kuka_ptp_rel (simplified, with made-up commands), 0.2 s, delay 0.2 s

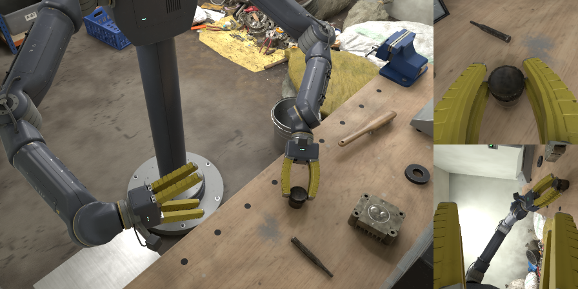R joints 74 43 -85 59 -24 76 -33, 745 -216 1115, 16 99 0, 0 0 -100, 110. L joints 57 32 -75 85 -153 24 26, 782 69 922, 71 -57 -41, -63 -78 0, 48. Camera 1182 -435 1824, -57 34 -75, 51 86 0

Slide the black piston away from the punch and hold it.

L: GRIP(78.2)
